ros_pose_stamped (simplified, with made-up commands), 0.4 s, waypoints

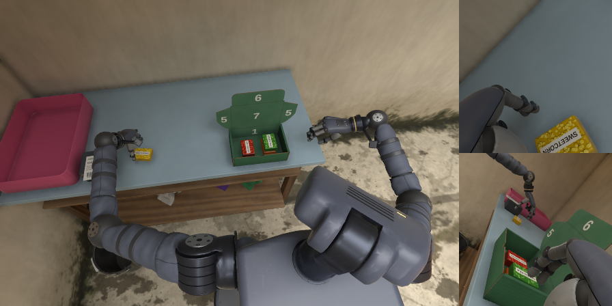R 539 -206 139, 5 49 -87, 9 86 50, 41, tips 15 19 125, 23 75 126, 6 75 126, -9 40 66, -21 39 59. L 591 548 74, -1 0 -100, -100 9 1, 90, tips 15 7 124, 23 -95 127, 6 -100 126, -10 -40 66, -21 -39 59. Base. Camera -15 152 972, 52 -1 -85, -5 -100 -2
right_pose: {position: {x: 0.5393, y: -0.2065, z: 0.1386}, orientation: {x: 0.052, y: 0.965, z: 0.256, w: 0.013}}
right_gripper: {position: 0.0413}
right_thumb: {thumb_x: 0.0152, thumb_y: 0.0188, thumb_z: 0.1247}
right_index: {index_x: 0.0233, index_y: 0.0754, index_z: 0.1258}
right_middle: {middle_x: 0.0061, middle_y: 0.0747, middle_z: 0.1258}
right_ring: {ring_x: -0.0095, ring_y: 0.0402, ring_z: 0.0657}
right_little: {little_x: -0.0214, little_y: 0.0388, little_z: 0.0594}
left_pose: {position: {x: 0.5906, y: 0.5480, z: 0.0737}, orientation: {x: 0.674, y: -0.739, z: -0.001, w: 0.003}}
left_gripper: {position: 0.0896}
left_thumb: {thumb_x: 0.0148, thumb_y: 0.0069, thumb_z: 0.1241}
left_index: {index_x: 0.0231, index_y: -0.0955, index_z: 0.1273}
left_middle: {middle_x: 0.0063, middle_y: -0.1001, middle_z: 0.1256}
left_ring: {ring_x: -0.0096, ring_y: -0.0401, ring_z: 0.0664}
left_little: {little_x: -0.0214, little_y: -0.0391, little_z: 0.0593}
base: {forward: 0.0000, left: 0.0000, turn_left: 0.000}

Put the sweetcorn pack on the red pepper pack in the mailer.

right_pose: {position: {x: 0.5394, y: -0.2060, z: 0.1385}, orientation: {x: 0.052, y: 0.965, z: 0.257, w: 0.012}}
right_thumb: {thumb_x: 0.0153, thumb_y: 0.0189, thumb_z: 0.1247}
right_index: {index_x: 0.0231, index_y: 0.0748, index_z: 0.1257}
right_little: {little_x: -0.0212, little_y: 0.0387, little_z: 0.0594}
left_pose: {position: {x: 0.5901, y: 0.5386, z: 0.0542}, orientation: {x: 0.674, y: -0.739, z: -0.002, w: 0.002}}
left_gripper: {position: 0.0810}
left_thumb: {thumb_x: 0.0149, thumb_y: -0.0001, thumb_z: 0.1242}
left_index: {index_x: 0.0236, index_y: -0.1005, index_z: 0.1251}
left_middle: {middle_x: 0.0063, middle_y: -0.0961, middle_z: 0.1256}
left_ring: {ring_x: -0.0096, ring_y: -0.0401, ring_z: 0.0666}
left_little: {little_x: -0.0213, little_y: -0.0390, little_z: 0.0594}
base: {forward: -0.0001, left: 0.0000, turn_left: -0.001}
